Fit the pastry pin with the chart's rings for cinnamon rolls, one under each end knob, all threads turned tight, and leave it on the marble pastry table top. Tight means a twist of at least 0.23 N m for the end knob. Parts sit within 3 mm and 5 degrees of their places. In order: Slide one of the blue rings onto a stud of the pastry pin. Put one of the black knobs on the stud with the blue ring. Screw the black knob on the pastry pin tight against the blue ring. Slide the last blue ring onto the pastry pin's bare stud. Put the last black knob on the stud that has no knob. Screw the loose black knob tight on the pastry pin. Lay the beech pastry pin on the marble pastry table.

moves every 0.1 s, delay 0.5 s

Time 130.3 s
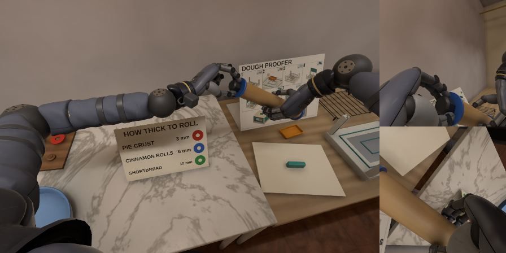C549 R571606368455549575473572436041t515518624i521574625m505574626r487575622l473572609e615566273 L532583361585550516470571437024t516472624i524435625m506432625r490459557l478459552e407579321

L500499500551530509500
L500498499551531509500t500480494
L500498499551531510500
L500498499551530511500
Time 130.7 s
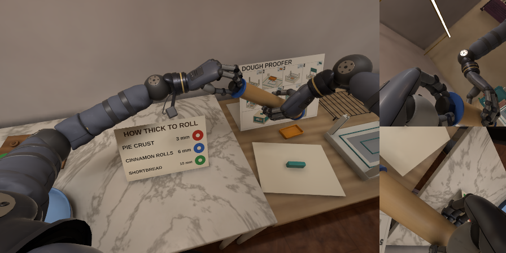C549 R571606368455549575473572436041t515518624i521574625m505574626r487575622l473572609e615566273 L532584362585550516448585508024t516473624i524435625m506432625r490457556l478458551e413594316

L500498499551530511500
L500498499551530510500
L500498499551530510500i498508498m499510496
L500498499551530510500
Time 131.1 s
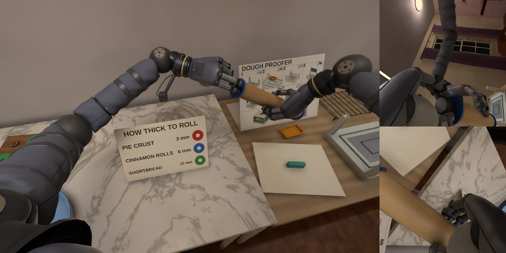C549 R571606368455549575473572436041t515518624i521574625m505574626r487575622l473572609e615566273 L532584362586549516460543581024t516473624i524435625m507433625r490457556l478458551e425590324

L500498499551530510500t497481494
L500499499551530510500
L500499499551530510500
L500499499549529510500
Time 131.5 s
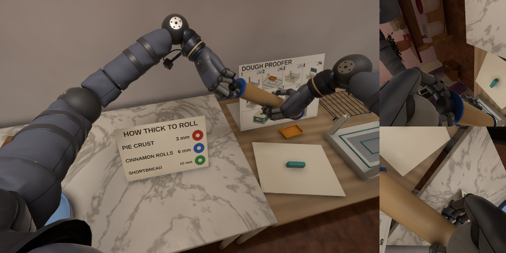C549 R571606368455549575473572436041t515518624i521574625m505574626r487575622l473572609e615566273 L532584362586549516501469595024t516473624i524435625m506433625r490457556l478458551e434576333

L500499499538522508500t495481494i499510497
L499499499525514505500t492480494
L499499499513508502500
Lt488480493m501508497
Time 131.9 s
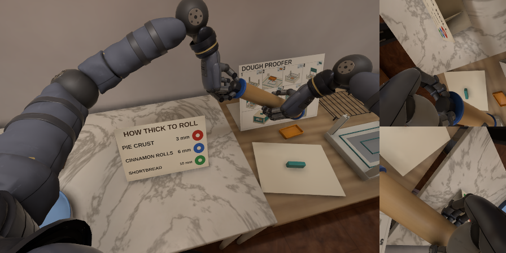C549 R571606368455549575473572436041t515518624i521574625m505574626r487575622l473573609e615566273 L532583362586550515541417539023t518472624i523435625m505433625r490457556l478458551e435566336

Lt487482493
Lt486483494m501507498
Lt493487496i500508498m501506498
Lt496495499i500503499m501502499
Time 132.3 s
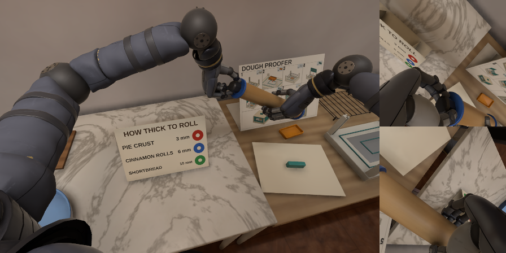C549 R571606369455548575473572437041t515518624i521574625m505574626r487575622l473573609e615566273 L532583362585550515552416483022t522471624i523435625m505435624r490457556l478458551e432562336

Rt502542485m500485495r501493498l501497500 L500499500501500500500t500501500i500499500m500499500
Lt499502500i499498500m500498500
L499499499500499500500t499503500i500497500m500497500
R500498499499500500500 L497498498497498500500t499504500i500496500m500496500
L494497498494497499500t496512500i500489500m500488500r500501502l500501501
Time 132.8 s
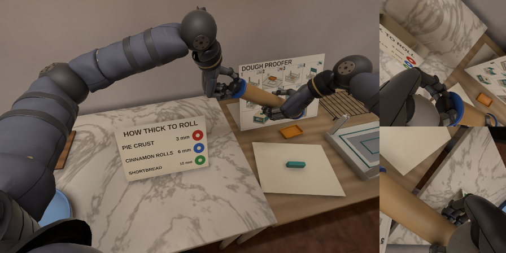C549 R571606369455548575472573437041t515518624i521574625m505574626r487575622l473573609e616566272 L532583362585550515552416482022t522472624i524435625m505434625r490457556l478458551e431562336

R498500496499500500500 L488494498488493498500t495517500i500483500m501483500r500502506l501502505
R497504491499500499500 L482492497484490497500t495514500m501487500r500501504l500501504
R494509483497500498500 L475490496486491497500t496508500l500501502
R491512475495500497500 L469491495490495498500r500500502l500500502
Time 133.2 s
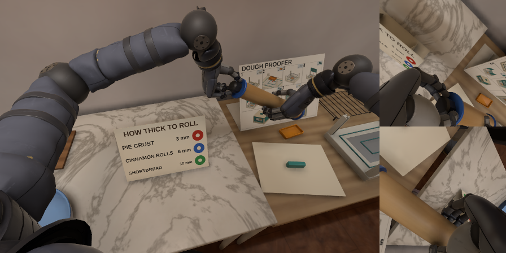C549 R571606368455549575473572436041t516518624i521574625m504574626r488575621l473573609e615566272 L532583362585550516552416483028t522475624i523432625m505431625r490457556l478458551e431562336

R485516466493500495500 L467490495492496498500
R480519459491499493500 L468489496492496498500r500500502
R475519456490498492500 L481487496493496499500r500500502l501500502
R473519457489498491500 L496486496494497499500r500500502
